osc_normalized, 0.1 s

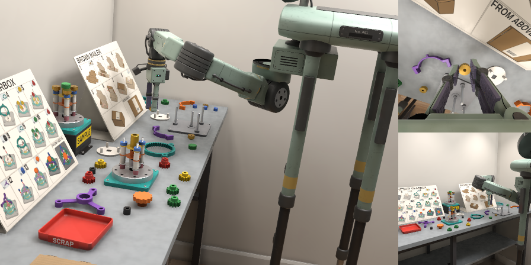R 635 -33 80, 0 0 -100, 52 -86 0, 23. Base. Camera 110 1742 600, 18 -93 -31, -97 -22 10

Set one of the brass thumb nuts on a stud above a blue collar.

[-0.019, 0.125, 0.067, 0.000, 0.000, 0.000, 0.72, 0.000, 0.000, 0.000]
